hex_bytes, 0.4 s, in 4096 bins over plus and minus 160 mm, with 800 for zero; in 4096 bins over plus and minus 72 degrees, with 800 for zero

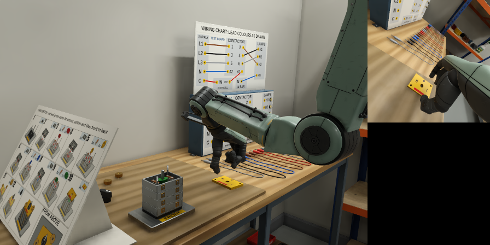R 144 329 934, 0 100 1, 77 -1 64, 39, tips 20 17 140, 20 96 141, 8 53 90, -13 48 80. Base. Camera 399, 0 19 98, 100 -2 0

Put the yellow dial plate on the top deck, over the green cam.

8428998468027F7839A93800800800800800800800800800800800800800800800
